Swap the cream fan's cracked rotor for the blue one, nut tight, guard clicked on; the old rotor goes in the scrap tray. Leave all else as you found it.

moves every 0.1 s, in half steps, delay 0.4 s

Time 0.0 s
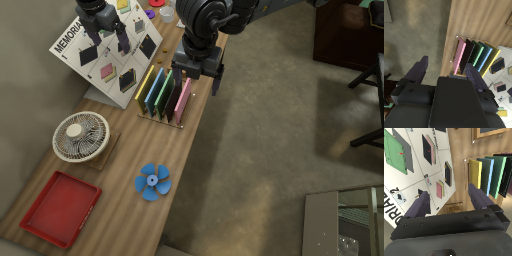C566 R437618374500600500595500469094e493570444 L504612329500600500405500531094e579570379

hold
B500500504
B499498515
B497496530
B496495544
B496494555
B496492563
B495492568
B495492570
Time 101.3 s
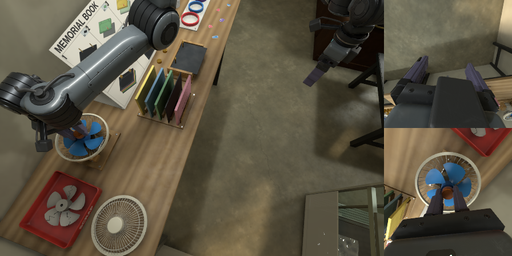C566 R414640305500600500402500482027e479580352 L602624352500600500434500425094e586582440

R500500500501604502500e501502502
R500500500500606500500e499500498
R498500501500606500500e497498495
R498500501500596500500
R498500501500578500500e495496491
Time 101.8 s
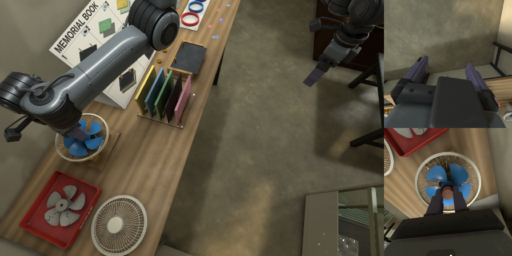C566 R414640305500600500432500573027e479580352 L602624352500600500434500425094e586582440

R498500501500554500500
R498500501500526500500
hold
hold
R498500501500498500510
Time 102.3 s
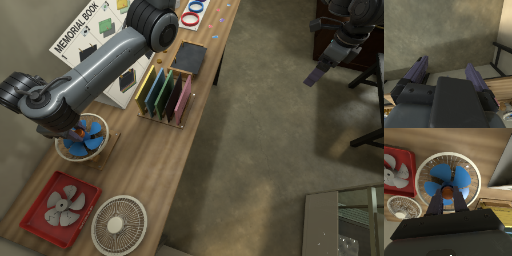C566 R414640305500600500513500599027e478579349 L602624352500600500434500425094e586582440

hold
hold
hold
R502500499500500500500
hold
R500500500500482500500
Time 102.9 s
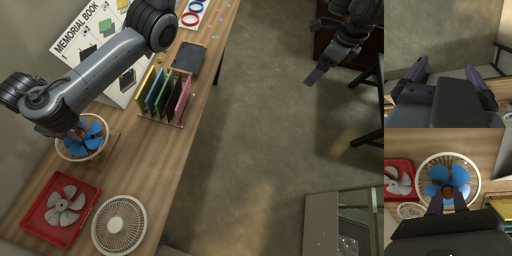C566 R414640305500600500520500598035e478579349 L602624352500600500434500425094e586582440

R500500500500440500500
R500500500500406500500
R500500500500394500500
R500500500500394500500
R500500500500394500500
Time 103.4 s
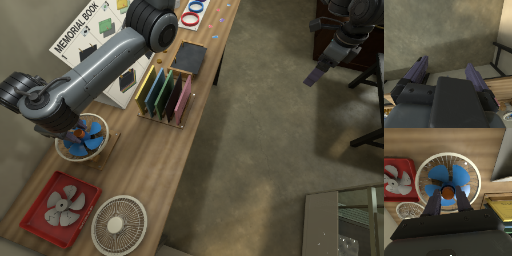C566 R414640305500600500508500600037e479580351 L602624352500600500434500425094e586582440

R501500502498394501500
R501500502498394501500
R500500500500394500500
R499500498499394498500
R500500500499394498500
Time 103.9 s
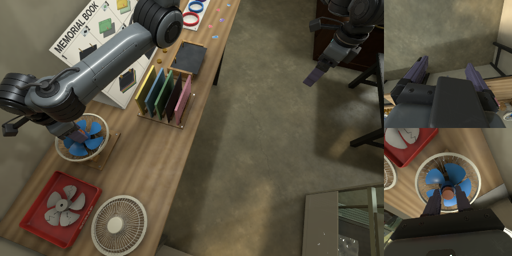C566 R414640305500600501419500559037e482582356 L602624352500600500434500425094e586582440

R500500500500394500500
R500500500500394500500
R500500500499394498500
R500500500499396498500
R500500500498394501500
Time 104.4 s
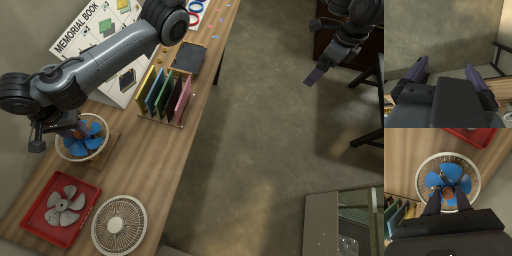C566 R414640305500600501408500460037e485583359 L602624352500600500434500425094e586582440

R500500500498394501500
R500500500500394500500
R499500498500394500500
R500500500500394500500
R500500500502394499500e485494486
